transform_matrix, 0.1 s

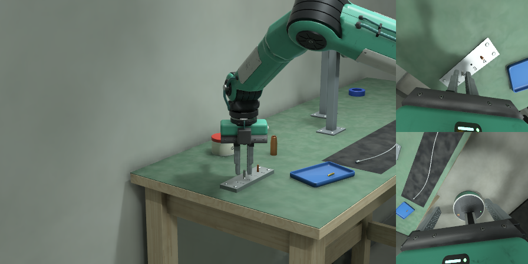R 578 25 311, 0 0 -100, 0 -100 0, 110. L 446 702 35, 0 0 -100, -13 -99 0, 17. Camera -1054 969 599, 95 -10 -29, -11 -99 -1
right matrix: 1.000 0.000 -0.003 0.578 0.000 -1.000 -0.002 0.025 -0.003 0.002 -1.000 0.311; gripper: 0.110
left matrix: 0.991 -0.131 -0.003 0.446 -0.131 -0.991 -0.003 0.702 -0.002 0.004 -1.000 0.035; gripper: 0.017

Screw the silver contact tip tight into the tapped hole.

right matrix: 1.000 0.000 -0.001 0.577 0.000 -1.000 -0.001 0.024 -0.001 0.001 -1.000 0.311
left matrix: 0.994 -0.110 -0.001 0.445 -0.110 -0.994 0.000 0.702 -0.001 0.000 -1.000 0.035
